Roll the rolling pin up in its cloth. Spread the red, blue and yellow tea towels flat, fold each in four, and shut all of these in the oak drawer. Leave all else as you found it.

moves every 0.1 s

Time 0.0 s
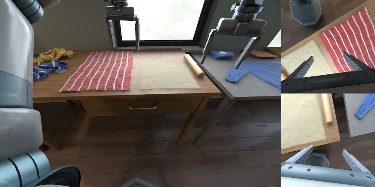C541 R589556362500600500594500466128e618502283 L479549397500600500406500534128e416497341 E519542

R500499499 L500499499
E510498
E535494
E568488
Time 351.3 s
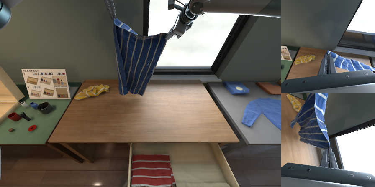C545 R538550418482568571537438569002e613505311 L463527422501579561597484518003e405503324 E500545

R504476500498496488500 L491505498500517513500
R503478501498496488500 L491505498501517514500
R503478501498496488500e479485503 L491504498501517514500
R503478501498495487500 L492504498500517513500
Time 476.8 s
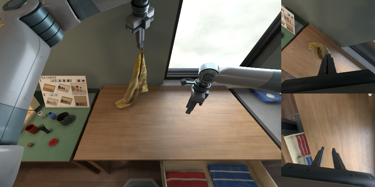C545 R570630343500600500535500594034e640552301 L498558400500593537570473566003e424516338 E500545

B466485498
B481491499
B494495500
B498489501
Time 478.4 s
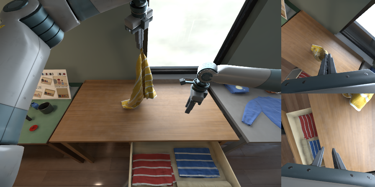C545 R568630345499600500535500594034e638552301 L497558402500593538570473566003e423517336 E500545

hold
hold
hold
L504497496
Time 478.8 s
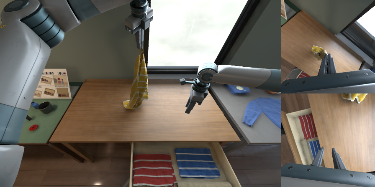C545 R570630344500600500535500594034e642552299 L498559401501593537570473566003e426517335 E500545

hold
hold
hold
hold
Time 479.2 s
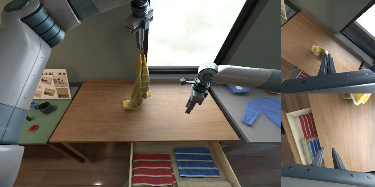C545 R569630344500600500535500594034e641552299 L498558402500593538570473566003e425517336 E500545

hold
hold
hold
hold
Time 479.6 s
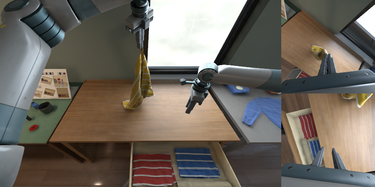C545 R570630344500600500535500594034e641552299 L498558402500593537570473566003e426517335 E500545

hold
hold
L497499499
hold
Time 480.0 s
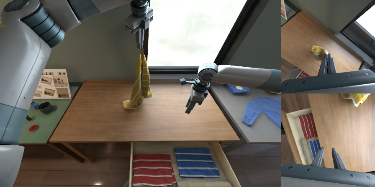C545 R570630344500600500535500594034e641552299 L498558402500593537570473566003e426517335 E500545

hold
hold
hold
hold
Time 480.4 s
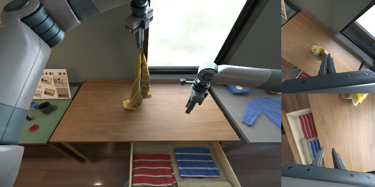C545 R570630344500600500535500594034e641552299 L498558402500593537570473566003e425517335 E500545

hold
hold
hold
hold
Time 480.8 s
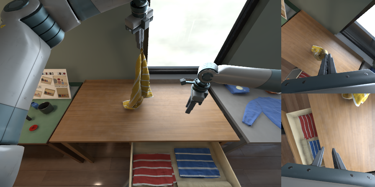C545 R570630344500600500535500594034e641552299 L498558402500593537570473566003e426517335 E500545

hold
hold
hold
hold
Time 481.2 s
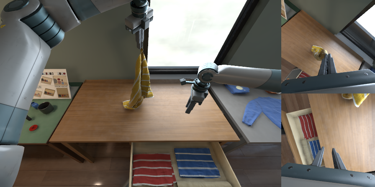C545 R570630344500600500535500594034e641552299 L498558402500593537570473566003e426517335 E500545

hold
hold
hold
hold
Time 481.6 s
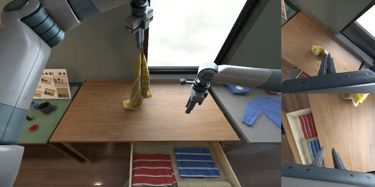C545 R570630344500600500535500594034e641552299 L498558402500593537570473566003e426517335 E500545

hold
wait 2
R497498500501501501500 L499497499500501500500
R496496502502502503500 L498495500501502501500
R494494503503503505500 L498492502502503501500
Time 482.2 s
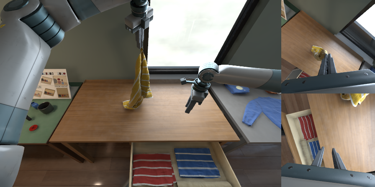C545 R569629345498600501536500593034e641552299 L498558402500593538571473565003e426517335 E500545

R493492505504504507500 L497489503502504502500
R491491507505506509500 L497486504503505503500
R489489509506507511500 L497484505503507503500
R487488510507508512500 L497482507503508504500
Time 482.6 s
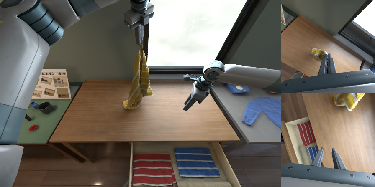C545 R566627348487599508543498590034e644552295 L497553404500591541576474559003e426515335 E500545

R485487511508508513500 L496480508504508504500
R484486512508508513500 L496480508504508504500
R484486512508508514500 L496479508504508504500
R484486512508509514500 L496479508504508504500
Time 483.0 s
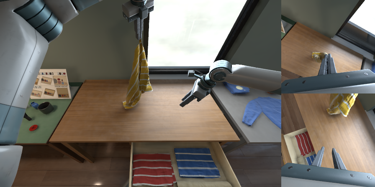C545 R561622353473595519552498585034e647554290 L497547407500590544583476550003e427512334 E500545

R484486512508509514500 L496479508504508504500
R483486512508509514500 L496480508504508504500
R483486513509508514500 L496480509504509504500
R483486513509508513500 L496479509504509504500
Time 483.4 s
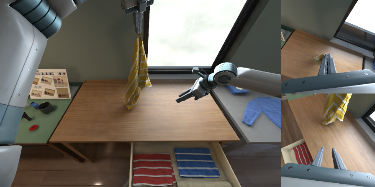C545 R556618357461587531561499579034e650556286 L496540411500588548589478540003e429509333 E500545

R483485513509508513500 L496479509504508504500
R482486513510509512500 L496479509504508505500
R482486514511509511500 L496479509504508505500
R482486514512508511500 L496479509504508505500
